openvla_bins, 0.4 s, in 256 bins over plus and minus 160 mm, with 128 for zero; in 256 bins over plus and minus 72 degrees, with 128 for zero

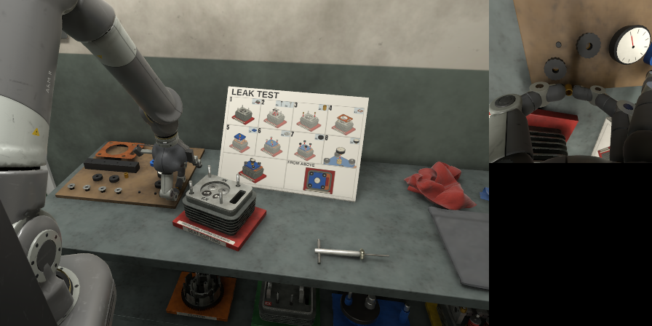R -197 80 1028, 3 78 62, 19 -61 77, 8, tips 0 -19 158, 30 118 163, 0 12 160, -30 119 162. Base. Camera 622, 0 -86 -52

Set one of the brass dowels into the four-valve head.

139 85 96 128 126 127 0 128 128 128 128 121 132 128 128 128 128 119 134 128 128 128
